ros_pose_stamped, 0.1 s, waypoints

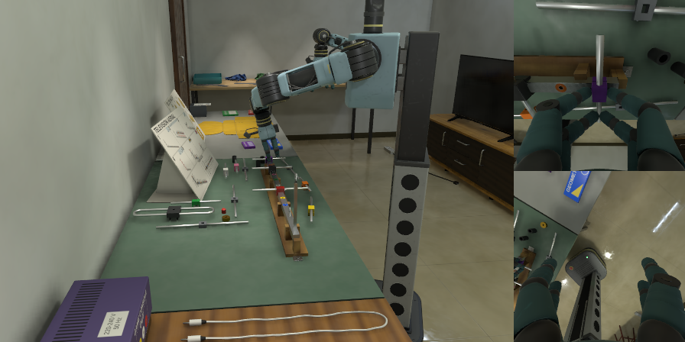R 292 -409 310, 0 0 -100, -57 -82 0, 112, tips 19 -66 131, 19 66 131, -19 66 131, -19 -66 131. L 412 -63 78, -22 -10 -97, 40 -92 0, 19, tips 18 17 130, 19 -18 131, -19 -8 127, -19 8 127. Base. Camera -39 1504 579, 30 -90 -33, -95 -31 -1
right_pose: {position: {x: 0.2919, y: -0.4092, z: 0.3101}, orientation: {x: -0.955, y: 0.296, z: -0.001, w: 0.002}}
right_gripper: {position: 0.1117}
right_thumb: {thumb_x: 0.0186, thumb_y: -0.0659, thumb_z: 0.1311}
right_index: {index_x: 0.0186, index_y: 0.0657, index_z: 0.1312}
right_middle: {middle_x: -0.0186, middle_y: 0.0657, middle_z: 0.1312}
right_ring: {ring_x: -0.0186, ring_y: -0.0657, ring_z: 0.1312}
left_pose: {position: {x: 0.4125, y: -0.0628, z: 0.0780}, orientation: {x: 0.972, y: 0.200, z: -0.118, w: 0.026}}
left_gripper: {position: 0.0192}
left_thumb: {thumb_x: 0.0181, thumb_y: 0.0174, thumb_z: 0.1304}
left_index: {index_x: 0.0186, index_y: -0.0180, index_z: 0.1307}
left_middle: {middle_x: -0.0186, middle_y: -0.0080, middle_z: 0.1273}
left_ring: {ring_x: -0.0186, ring_y: 0.0080, ring_z: 0.1273}
base: {forward: 0.0000, left: 0.0000, turn_left: 0.000}

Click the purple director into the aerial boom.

right_pose: {position: {x: 0.2920, y: -0.4089, z: 0.3103}, orientation: {x: -0.955, y: 0.296, z: 0.001, w: 0.002}}
left_pose: {position: {x: 0.4128, y: -0.0627, z: 0.0922}, orientation: {x: 0.973, y: 0.196, z: -0.118, w: 0.026}}
left_gripper: {position: 0.0239}
left_thumb: {thumb_x: 0.0181, thumb_y: 0.0190, thumb_z: 0.1304}
left_index: {index_x: 0.0186, index_y: -0.0197, index_z: 0.1306}
left_middle: {middle_x: -0.0186, middle_y: -0.0151, middle_z: 0.1288}
left_ring: {ring_x: -0.0186, ring_y: 0.0151, ring_z: 0.1288}
